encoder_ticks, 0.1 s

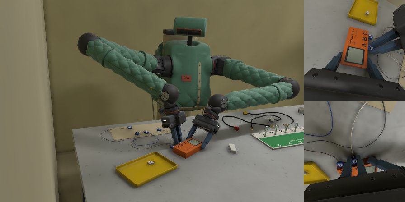R joints -51 125 43 110 101 -52 16, 781 -334 24, 28 17 -95, -51 86 0, 15. L joints 89 16 -91 95 -109 47 26, 807 -261 21, 34 -61 -72, -87 -49 0, 70. Torso joints 463. Camera 1794 -761 592, -90 27 -34, 27 96 4
1472,3475,2536,3304,3196,1455,2229,15,3065,2228,1015,3134,807,2588,2348,70,463

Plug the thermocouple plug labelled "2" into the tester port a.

1468,3480,2537,3301,3187,1468,2235,0,3063,2229,1018,3135,831,2582,2318,60,463
